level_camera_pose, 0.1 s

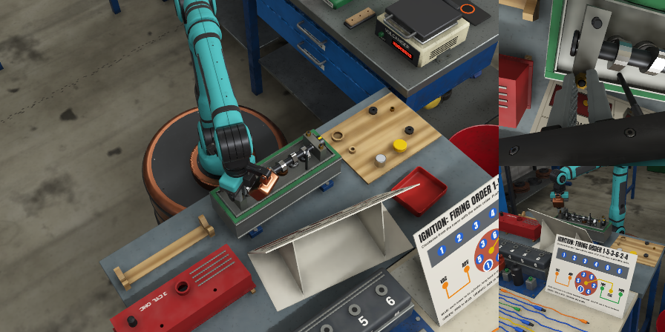R -120 1389 905, 0 100 0, 48 0 87, 12. Camera 1553, -6 81 58, 100 7 0
R470847476500600500548500587012

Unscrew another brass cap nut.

R470847477500600500496500600000
